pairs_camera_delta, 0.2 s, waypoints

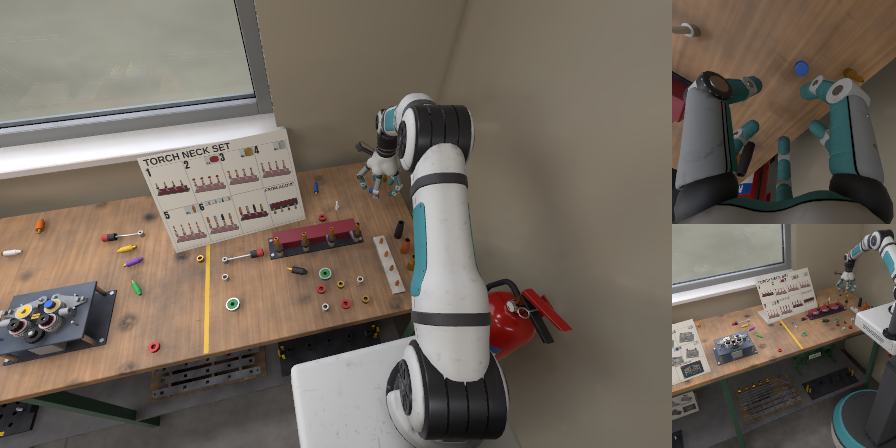R 149 -126 1070, 0 61 79, 100 4 -3, 75, tips 0 -52 147, 41 -13 147, 25 34 147, -25 34 146, -40 -13 147. Base. Camera 1702, 0 -60 -80

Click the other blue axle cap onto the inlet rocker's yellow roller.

position x=-6 y=-12 z=+9 rotation rx=+0.2 ry=+1.5 rz=+1.9 grip=-34 thumb thumb_x=+0 thumb_y=+17 thumb_z=+0 index index_x=-17 index_y=+6 index_z=+0 middle middle_x=-11 middle_y=-15 middle_z=+0 ring ring_x=+11 ring_y=-15 ring_z=+0 little little_x=+17 little_y=+6 little_z=+0 | base forward=+0 left=+0 turn_left=+0.0
